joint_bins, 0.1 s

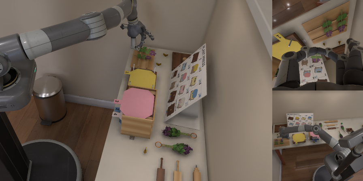R joints -15 81 66 54 117 -84 -134, 713 455 147, 32 -3 -95, 63 75 19, 0, tips 0 -12 158, 30 100 174, 0 7 160, -30 100 174. Torso joints 858. Base. Camera 419 -738 1006, 17 68 -71, 98 -16 9

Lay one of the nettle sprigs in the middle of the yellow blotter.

129 127 128 127 132 127 138 0 128 128 128 128 128 128 128 128 128 128 128 128 128 128 128 128
